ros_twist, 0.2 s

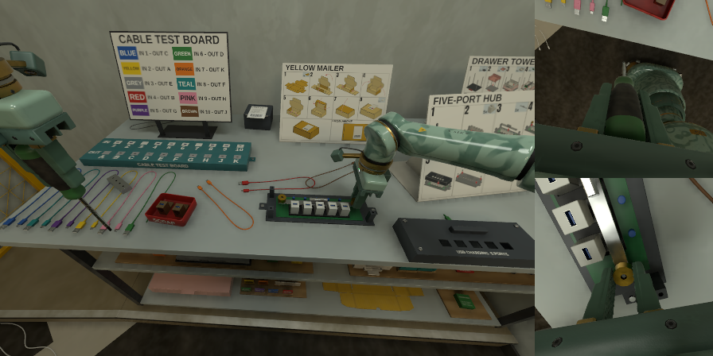R 561 -228 38, 0 1 -100, 100 -10 -1, 21. L 382 322 264, 0 0 -100, -2 -100 0, 29. Base. Camera 175 4 467, 74 4 -68, 5 -100 0

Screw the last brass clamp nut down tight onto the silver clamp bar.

right_twist: {linear: {x: -0.003, y: 0.000, z: -0.002}, angular: {x: 0.00, y: 0.00, z: -0.17}}
right_gripper: {position: 0.000}
left_twist: {linear: {x: 0.000, y: 0.000, z: 0.000}, angular: {x: 0.00, y: 0.00, z: 0.00}}
left_gripper: {position: 0.019}
cmd_vel: {linear: {x: 0.000, y: 0.000}, angular: {z: 0.00}}
